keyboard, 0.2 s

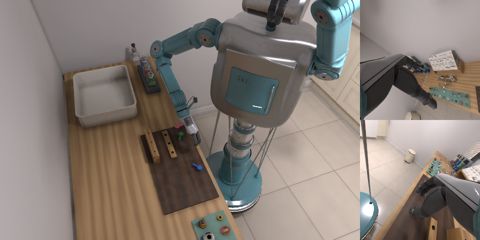R 71 1039 801, 17 99 -2, 34 -8 -94, 44, tips 15 17 124, 24 76 125, 7 76 125. L 214 266 556, -9 98 -16, 46 19 87, 96, tips 15 12 123, 21 -106 124, 4 -106 125. Base. Camera 1133, 0 75 66, 100 0 0

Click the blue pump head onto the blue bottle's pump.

R> d7 s33 k1 e1 j3
